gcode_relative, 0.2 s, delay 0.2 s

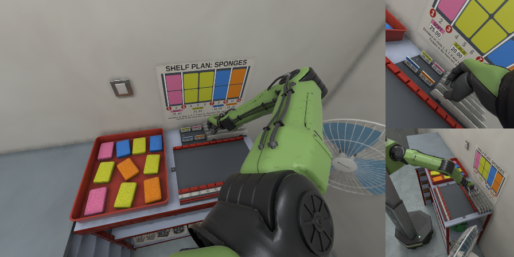R 408 -578 102, 8 -12 -99, 89 -44 12, 16, tips 15 31 125, 24 62 126, 6 62 126, -10 40 66. Base. Head -49 46. Camera 103 -61 723, 46 -52 -72, -75 -66 0

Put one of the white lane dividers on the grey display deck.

G91 G1 X-20.0 Y-32.2 Z-8.2 A-0.6 B-1.5 C-4.0 S12.5
M100 (thumb) 0.0 -3.4 2.0
M100 (index) 1.0 2.6 1.0
M100 (middle) 0.0 2.1 1.0
M100 (ring) 0.0 0.0 2.0
